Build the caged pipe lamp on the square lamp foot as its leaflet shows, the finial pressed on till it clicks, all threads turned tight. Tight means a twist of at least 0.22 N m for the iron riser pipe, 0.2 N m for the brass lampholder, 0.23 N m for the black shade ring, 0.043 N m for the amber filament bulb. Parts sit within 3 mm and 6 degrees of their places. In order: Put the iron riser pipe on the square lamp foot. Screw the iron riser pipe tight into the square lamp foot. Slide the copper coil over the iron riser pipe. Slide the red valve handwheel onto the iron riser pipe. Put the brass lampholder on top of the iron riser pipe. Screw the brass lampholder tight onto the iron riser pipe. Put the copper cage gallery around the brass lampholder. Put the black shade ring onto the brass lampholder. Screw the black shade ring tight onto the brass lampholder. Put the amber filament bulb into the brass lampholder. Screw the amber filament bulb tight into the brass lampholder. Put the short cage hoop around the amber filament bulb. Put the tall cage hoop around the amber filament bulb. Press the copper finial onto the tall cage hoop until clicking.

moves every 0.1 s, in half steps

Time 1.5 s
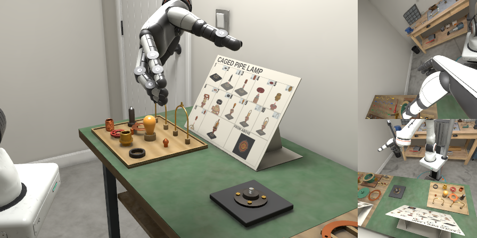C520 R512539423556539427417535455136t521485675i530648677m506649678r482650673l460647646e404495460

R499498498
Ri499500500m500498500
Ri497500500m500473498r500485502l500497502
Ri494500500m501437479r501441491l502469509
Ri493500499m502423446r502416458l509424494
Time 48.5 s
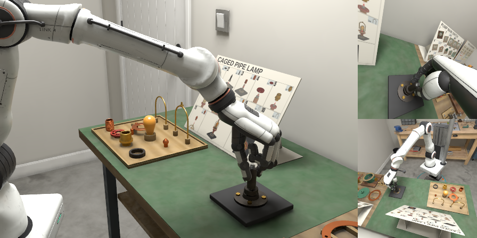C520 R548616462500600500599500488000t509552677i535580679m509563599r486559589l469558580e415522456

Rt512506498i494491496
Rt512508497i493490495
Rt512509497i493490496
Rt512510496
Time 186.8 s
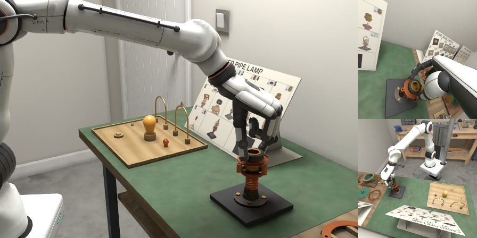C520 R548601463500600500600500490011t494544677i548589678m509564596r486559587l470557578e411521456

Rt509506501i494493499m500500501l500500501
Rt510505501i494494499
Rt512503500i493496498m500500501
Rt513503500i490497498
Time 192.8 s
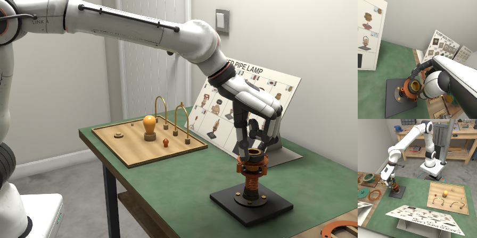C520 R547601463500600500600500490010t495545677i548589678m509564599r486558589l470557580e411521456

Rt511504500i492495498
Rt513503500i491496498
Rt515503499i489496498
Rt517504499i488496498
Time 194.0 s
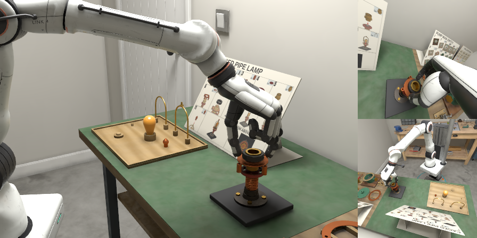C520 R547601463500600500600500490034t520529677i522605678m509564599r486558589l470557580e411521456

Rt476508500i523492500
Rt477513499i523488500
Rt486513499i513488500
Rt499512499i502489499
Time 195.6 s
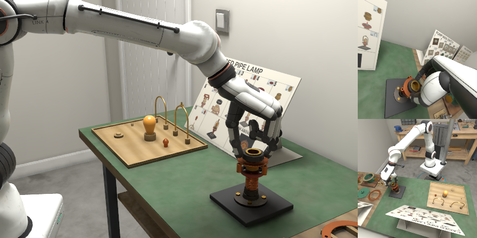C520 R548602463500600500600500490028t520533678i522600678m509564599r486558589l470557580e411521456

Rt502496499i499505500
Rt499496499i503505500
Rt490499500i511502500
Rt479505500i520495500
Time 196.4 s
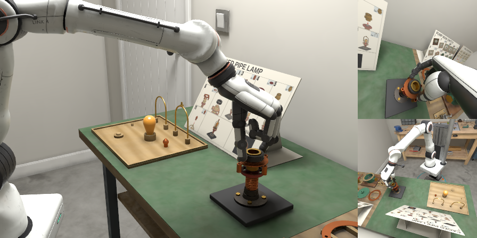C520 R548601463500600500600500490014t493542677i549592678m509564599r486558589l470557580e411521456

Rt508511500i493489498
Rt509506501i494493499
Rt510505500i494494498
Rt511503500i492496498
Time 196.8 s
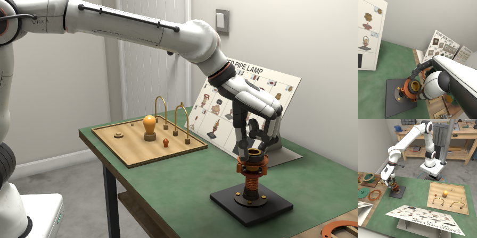C520 R548601463500600500600500490011t497544677i546590678m509564599r486558589l470557580e411521456

R497500499t513503500i490497498
Rt515503499i489497498
Rt517504499i488496498
Rt517505498i488494498
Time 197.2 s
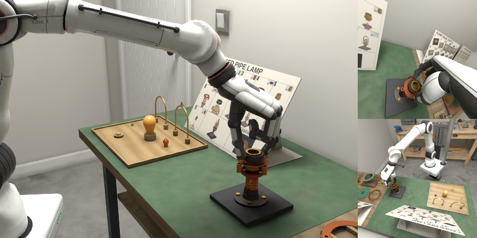C520 R548601463500600500600500490021t505538677i537597678m509564599r486558589l470557580e411521456

Rt516507498i489493498
Rt513509498i492491498
Rt506499500i495502500
Rt503496500i498504500
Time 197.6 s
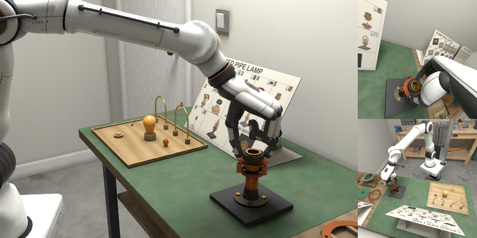C520 R548601463500600500600500490027t520533677i523600678m509564599r486558589l470557580e411521456

Rt501495500i500505500
Rt494497500i506503500
R499498498t483502500i516498500
Rt475509500i523491500
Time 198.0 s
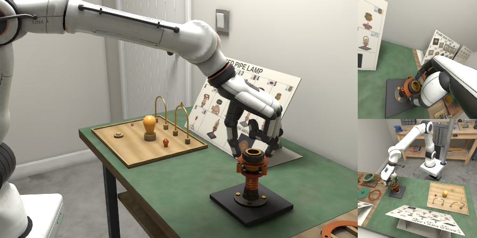C520 R547601463500600500600500490034t514529677i529605678m509564599r486558589l470557580e411521456

Rt477513499i521487500
Rt489513499i511488499
Rt501512500i500489499
Rt508512500i494489498
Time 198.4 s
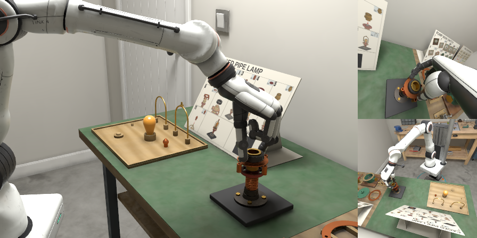C520 R548601463500600500600500490012t494544677i549590678m509564599r486558589l470557580e411521456

Rt509507501i493492499
Rt509505501i494494499
Rt510504500i493495498
Rt512503500i491496498
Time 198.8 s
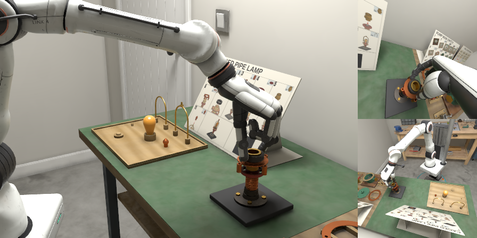C520 R548601463500600500600500490013t497543677i545591678m509564599r486558589l470557580e411521456

Rt514503499i489497498
Rt516503499i488497498
Rt517505498i488495497
Rt516507498i488493498
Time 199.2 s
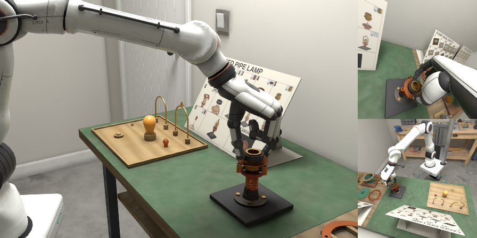C520 R548601463500600500600500490024t507536677i535598678m509564599r486558589l470557580e411521456

Rt514509498i490492498
Rt508499500i493501500
Rt504498500i497503500
Rt501496499i499505500
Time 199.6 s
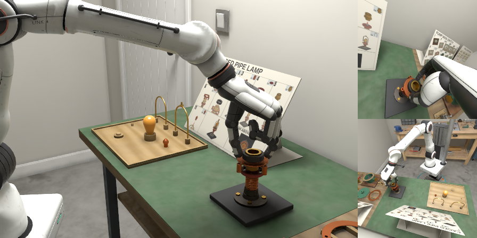C520 R548601463500600500600500490030t521532677i522602678m509564599r486558589l470557580e411521456

Rt497497500i503503500
Rt488500500i513500500
Rt478506500i522493500
Rt476512499i524488499
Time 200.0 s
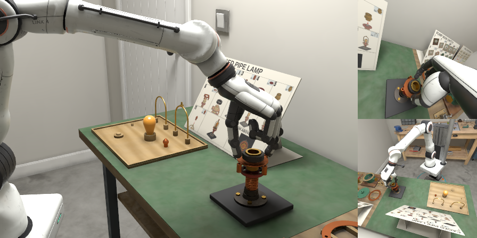C520 R548601463500600500600500490031t509531677i535603678m509564599r486558589l470557580e411521456

Rt484513499i515488500
Rt496512499i504489499
Rt505512500i495489499
Rt509511500i493490498
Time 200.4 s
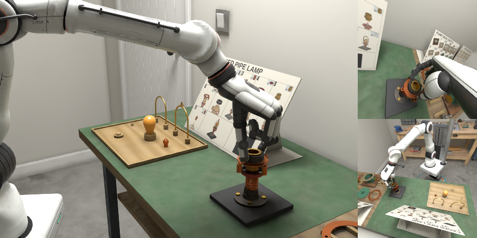C520 R548601463500600500600500490010t495545677i548589678m509564599r486558589l470557580e411521456

Rt509505501i494493499
Rt510504501i494495499
Rt512503500i492496498
Rt513502500i489497498
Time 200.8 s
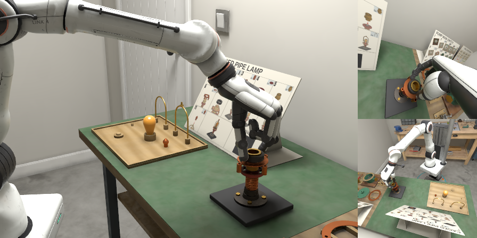C520 R548601463500600500600500490013t498542677i545591678m509564599r486558589l470557580e411521456

R497500499t515503499i488497498
Rt516504499i487496498
Rt517506498i488494498
Rt515508498i489492498
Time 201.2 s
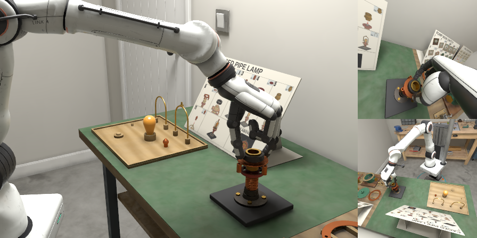C520 R548601463500600500600500490025t512535678i530599679m509564599r486558589l470557580e411521456

Rt512509498i492491498
Rt506499499i496502499
Rt502496500i499505500
Rt500496500i501505500
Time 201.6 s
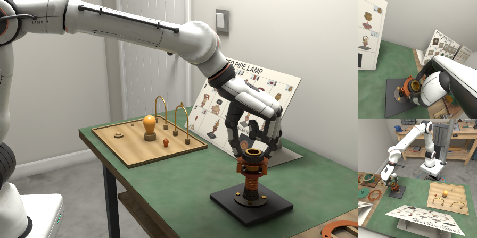C520 R547602463500600500600500490030t521531677i522603678m509564599r486558589l470557580e411521456

Rt491498500i508502500
Rt481503500i518496500
Rt475510500i524490500
Rt480513499i520488500
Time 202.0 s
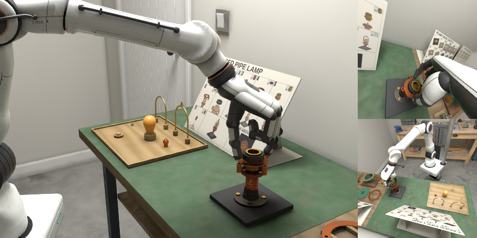C520 R547601463500600500600500490031t507531677i535603678m509564599r486558589l470557580e411521456

Rt492513499i509489500
Rt502512500i498489499
Rt508511500i493489498
Rt509507501
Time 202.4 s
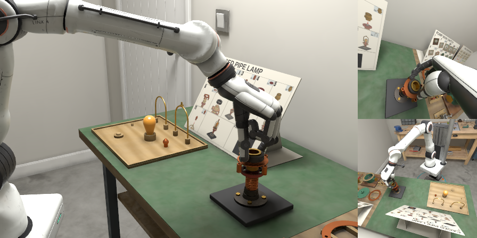C520 R547601463500600500600500490010t495545677i548590678m509564599r486558589l470557580e411521456

Rt509505501i494493498
Rt511504500i493495498
Rt513503500i490496498
Rt515503499i488497498
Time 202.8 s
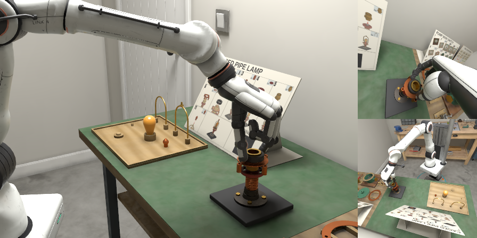C520 R547602463500600500600500490014t498542677i545592678m509564599r486558589l470557580e411521456

Rt516504498i487496497
Rt517505498i487494497
Rt516507498i489493498
Rt513509498i491491498
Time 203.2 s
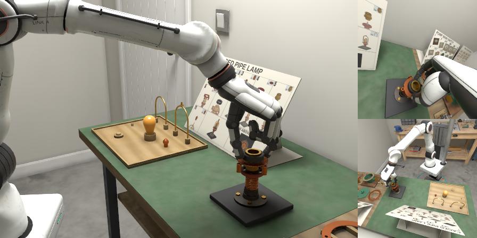C520 R548602463500600500600500490027t515534677i527600678m509564599r486558589l470557580e411521456

Rt506499500i494501500
Rt503496500i498503500
Rt501495500i500505500
Rt496497500i505503500
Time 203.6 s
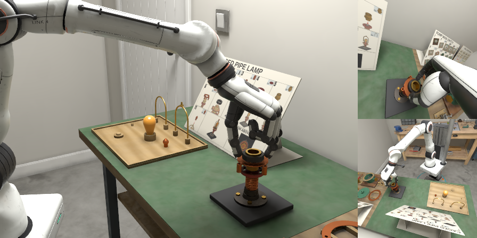C520 R547601463500600500600500490032t521530677i522604678m509564599r486558589l470557580e411521456

Rt485501500i514499500
Rt476508500i522492500
Rt476513499i522488500
Rt486513499i513488500
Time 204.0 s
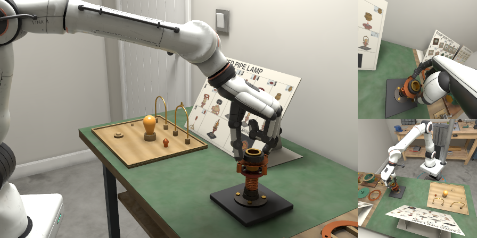C520 R547601463500600500600500490024t497535678i545598678m509564599r486558589l470557580e411521456

Rt498512499i502489499
Rt507511500i495489498
Rt509510501i494490498
Rt509505501i494493499
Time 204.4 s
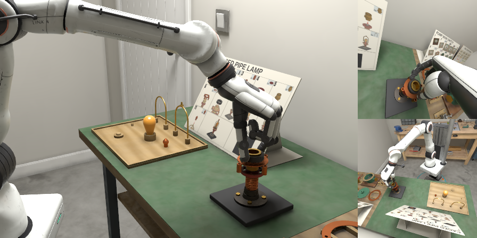C520 R547602463500600500600500490009t495546677i547589678m509564599r486558589l470557580e411521456

Rt510504500i493495498
Rt512502500i491496498
Rt514502499i489497497
Rt516502499i488497498
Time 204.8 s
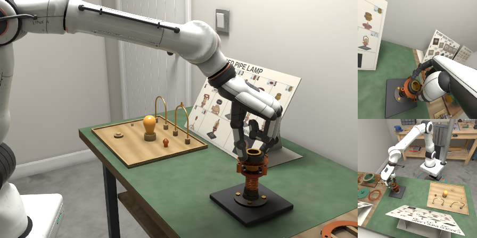C520 R548602463500600500600500490017t501540677i541594678m509564599r486558589l470557580e411521456

Rt517504499i487495498
R497498499t517506498i488494498
Rt515508498i490492498
Rt512510498i494491498
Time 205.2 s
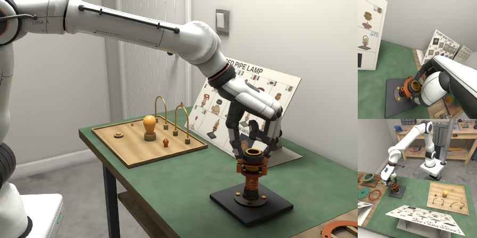C520 R548602463500600500600500490027t517533677i525600678m509564599r486558589l470557580e411521456

Rt505498500i497502500
Rt502495500i499505500
Rt499496500i502505500
Rt489499500i510501500
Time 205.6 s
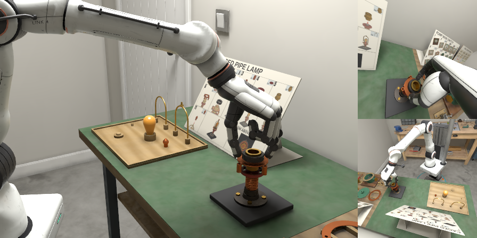C520 R547602463500600500600500490033t521529677i522605678m509564599r486558589l470557580e411521456

Rt479505500i520495500
Rt475511500i524489500
Rt482513499i517488500
Rt494513499i506489499
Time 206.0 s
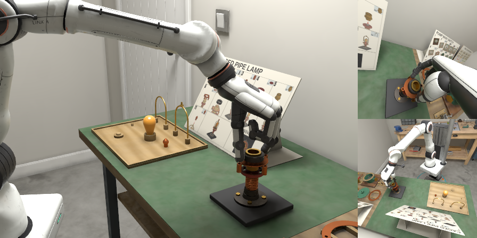C520 R547602463500600500600500490024t497535678i546598678m509564599r486558589l470557580e411521456

Rt504512500i497489499
Rt508511500i493489498
Rt509506501i494493499
Rt510504500i494494498
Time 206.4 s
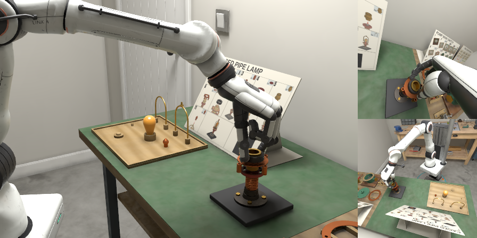C520 R547602463500600500600500490010t495545677i547589678m509564599r486558589l470557580e411521456

Rt511503500i492495498
Rt513503500i490496498
Rt515503499i488497498
Rt517504499i488496498
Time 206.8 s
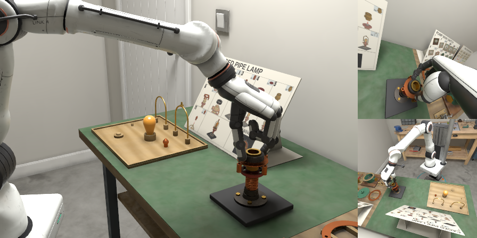C520 R548602463500600500600500490020t503539677i539596678m509564599r486558589l470557580e411521456

Rt517505498i488494498
Rt515507498i489493498
Rt512509498i491491498
Rt506499500i495502500
